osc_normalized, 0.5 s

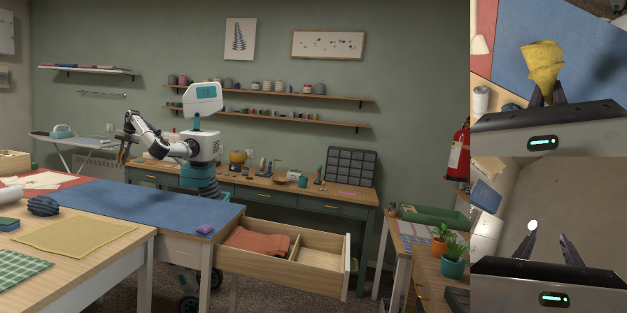R 505 -107 499, 49 57 66, -85 12 52, 60. L 354 418 337, 19 9 -98, -89 -41 -21, 17. Base. Camera -556 2052 724, 17 -97 -17, -98 -19 8

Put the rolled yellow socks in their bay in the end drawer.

[0.000, 0.000, 0.000, 0.000, 0.000, 0.000, 0.06, 0.000, 0.000, 0.000, 0.000, 0.000, 0.000, 0.81, -0.070, 0.000, 0.000]
